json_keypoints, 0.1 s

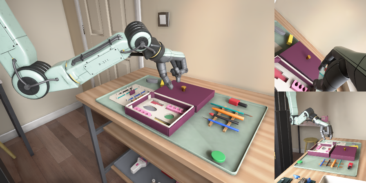R 632 -151 146, 24 -11 -96, 95 24 21, 18, tips 19 30 149, 20 82 150, 8 53 89, -13 48 79. Camera 206 -623 422, 42 79 -45, 86 -50 -7
{"arm": {"points": [602.6, -137.8, 261.9, 613.5, -155.8, 142.2, 649.8, -146.5, 150.2], "thumb": [19.3, 30.0, 148.7], "index": [20.2, 82.3, 150.5], "middle": [8.0, 52.6, 88.9], "ring": [-13.5, 48.4, 79.5]}}

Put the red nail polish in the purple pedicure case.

{"arm": {"points": [644.3, -162.8, 274.5, 664.8, -179.3, 155.9, 700.3, -171.5, 167.1], "thumb": [19.2, 30.1, 148.7], "index": [20.1, 81.9, 150.5], "middle": [8.4, 52.3, 89.0], "ring": [-13.5, 48.4, 79.6]}}
